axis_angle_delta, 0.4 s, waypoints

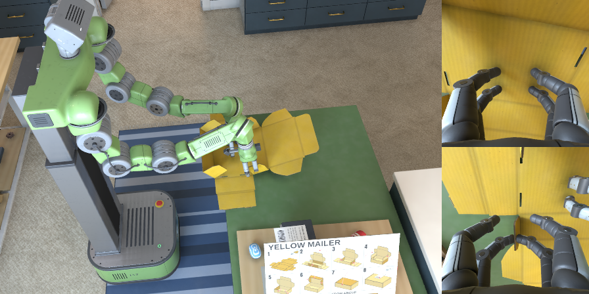R 613 -134 873, 14 0 -99, 0 100 0, 50, tips 18 -33 147, 18 33 146, -18 7 141, -18 -7 140. L 557 15 818, 1 -3 -100, -14 99 -4, 49, tips 19 33 146, 18 -32 146, -18 -33 147, -18 33 146. Base. Camera 471 -1213 2350, 1 63 -78, 100 -8 -5

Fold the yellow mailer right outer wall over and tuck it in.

right position: -2.2 0.2 0.1; gripper: 5.0; thumb: 0.0 0.0 0.0; index: 0.0 0.0 0.0; middle: 0.0 -1.3 -0.7; ring: 0.0 1.4 -0.8
left position: -0.2 0.1 -1.0; rotation: -0.76 0.65 0.06 1.3; gripper: 4.9; thumb: 0.0 -0.1 0.0; index: 0.0 0.0 0.0; middle: 0.0 0.0 0.0; ring: 0.0 0.5 0.2
base: 0.0 0.0 0.0
